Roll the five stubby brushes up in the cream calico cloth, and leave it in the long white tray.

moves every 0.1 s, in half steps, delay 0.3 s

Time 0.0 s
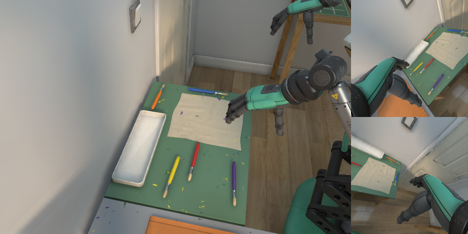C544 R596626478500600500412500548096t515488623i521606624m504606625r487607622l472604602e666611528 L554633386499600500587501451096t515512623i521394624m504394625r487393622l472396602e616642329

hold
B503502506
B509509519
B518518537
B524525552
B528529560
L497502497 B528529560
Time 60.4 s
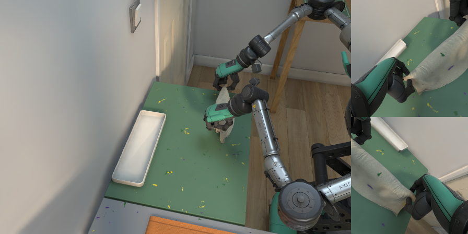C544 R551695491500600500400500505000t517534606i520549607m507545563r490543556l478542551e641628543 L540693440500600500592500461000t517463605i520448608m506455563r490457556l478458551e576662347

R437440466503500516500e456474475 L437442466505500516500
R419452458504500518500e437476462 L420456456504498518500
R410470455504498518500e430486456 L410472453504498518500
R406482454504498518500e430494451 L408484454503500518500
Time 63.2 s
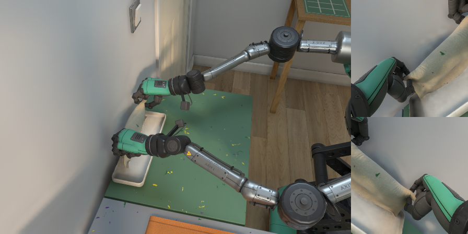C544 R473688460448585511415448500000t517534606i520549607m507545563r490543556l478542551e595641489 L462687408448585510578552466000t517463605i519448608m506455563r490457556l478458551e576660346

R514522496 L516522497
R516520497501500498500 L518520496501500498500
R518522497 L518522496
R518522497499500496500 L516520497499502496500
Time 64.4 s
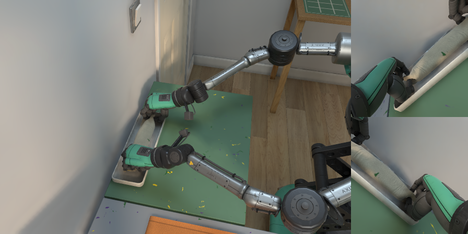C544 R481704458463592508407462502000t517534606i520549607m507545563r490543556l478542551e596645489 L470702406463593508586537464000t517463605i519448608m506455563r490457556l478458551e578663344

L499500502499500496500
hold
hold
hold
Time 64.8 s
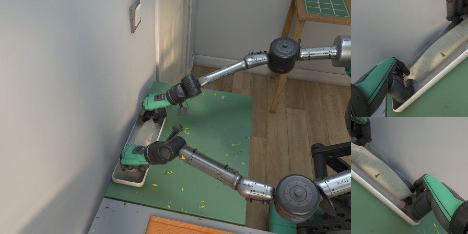C544 R481706457478597504403478503000t517534606i520549607m507545563r490543556l478542551e595647481 L470704407478597505590522463000t517463605i519448608m506455563r490457556l478458551e575660350

Rt502508495
Rt501507496i502490493m500500501r499500501l500500501 Lt502490495i502510493m500500501r500500501l500500501
Rt501503498i501500497m500498504r500499502l501498503 Lt501497498i500501497m500501505r500502504l500500503
Rt501498500i499511500m500499508r500498506l501498507 Lt501504500i499492499m500500507r500503508l501502506
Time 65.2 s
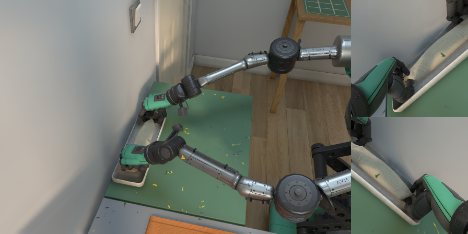C544 R481706457478597504403477503000t517534606i520549607m507545563r490543556l478542551e595647481 L470704407478597505590522463000t517463605i519448608m506455563r490457556l478458551e575659350

Rt500497500i498513500m500500506r500498509l500499504 Lt501506502i499490500m500501509r500502505l501502507
Rt500496501i497513501m499500506l500499502 Lt500507502i498490501m500500507
Ri499506501m499500505l500500502 Li499495501m500501504r500500502l501501503
Lt500502500i500499500m500500502
Rt500499500m500500502r500500501 Lt500502500i500500499
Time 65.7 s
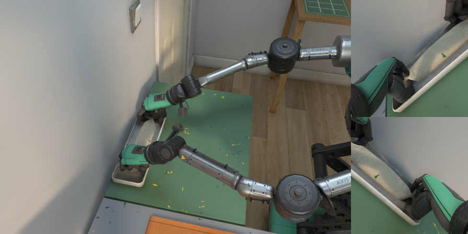C544 R481706457478597504403477503000t518534606i520555607m507543568r490541560l479540556e595647481 L470704407478597505590522463000t518464605i519444607m506456568r490459561l478460555e575660350

R499490502t500496500i499503500l501500501 L500490500t500504500i500497500r500500502
R496478501t500498500i499500500e500500500 L496478501i500499500
R505456504501500498500t500495500i499505500l501500501e501486523 L504454495501500498500t499506500i499495500
R523434506499500496500l500499501e504464558 L517432487499500496500i499496500
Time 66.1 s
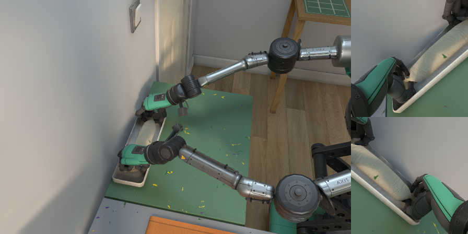C544 R481706457478597504403477503008t517531607i518564608m506543574r490540566l478540558e595647481 L470704407478597505590522463007t518469606i518437608m506457574r490460564l479461560e575659350

R541420510499500496500 L531420477
R558428511499500496500 L549428468499500496500t500501500e514472439
R570438513497500495500 L556436460497500495500e520470433
R575446515498500493500 L561446457498500493500
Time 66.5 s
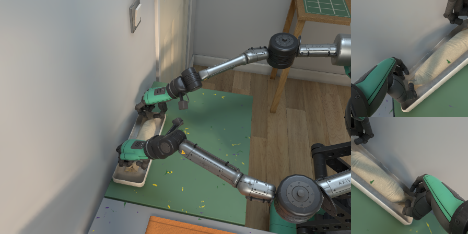C544 R483697458479598505402479503015t517526606i517568608m506543574r490540566l479539559e595643487 L471695405479598505590521463016t517475606i517432608m506457574r490460566l479461560e575656347

R579452516 L563452456500500494500
R581456517498500493500 L566454455500500494500
R573464514498500493500 L560462459500500494500
R558474511498498493500 L547472467498500493500
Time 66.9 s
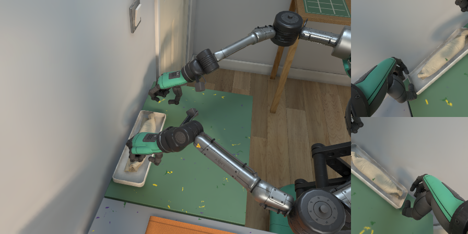C544 R497683460482598504402481503016t517525606i517569608m506543574r490540566l478539560e601633505 L483681397482598503591518463017t517476606i517431608m506457574r490460566l479461560e579651333

R536486506500498494500 L528484478
R516494503 L511494491
hold
hold
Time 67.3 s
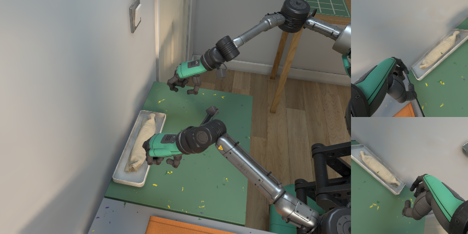C544 R512675463485599503401484503016t517525606i517569608m506543574r490540566l478539560e608627517 L496673388485599503592515463017t517476606i517431608m506457574r490460566l479461560e586648322

hold
hold
hold
hold
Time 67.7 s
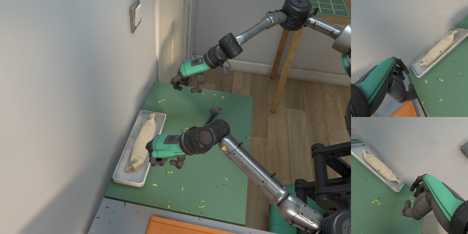C544 R514674464486599503401486503016t517525606i517569608m506543574r490540566l478539560e609627519 L497673387487599503592513463017t517476606i517431608m506457574r490460566l479461560e587647321

hold
R500500500
hold
hold
